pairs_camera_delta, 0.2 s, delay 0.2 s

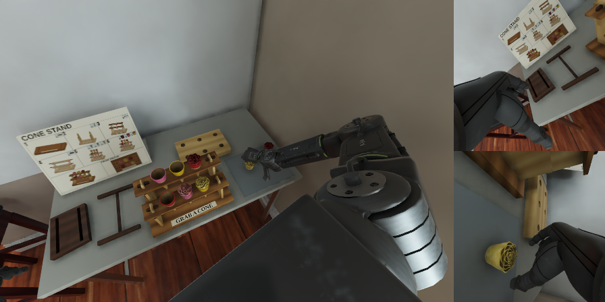R 116 38 854, 18 8 98, -95 -25 20, 43, tips 12 1 105, 13 77 106, 5 36 62, -8 33 56, -18 33 49. L -472 322 398, 0 62 78, 57 64 -51, 81, tips 13 10 103, 18 -89 104, 3 -89 105, -11 -90 102, -24 -88 86. Base. Head -34 52. Camera 775, 0 -62 -78

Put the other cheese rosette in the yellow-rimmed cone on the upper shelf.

R: position x=+0 y=+18 z=+22 grip=-3 thumb thumb_x=+0 thumb_y=+3 thumb_z=+0 index index_x=+0 index_y=-3 index_z=+0 middle middle_x=+0 middle_y=+0 middle_z=+0 ring ring_x=+0 ring_y=+0 ring_z=+0 little little_x=+0 little_y=+0 little_z=+0 | L: position x=+0 y=+0 z=+0 | base forward=+0 left=+0 turn_left=+0.0 | head pan=+0.2 tilt=+0.0
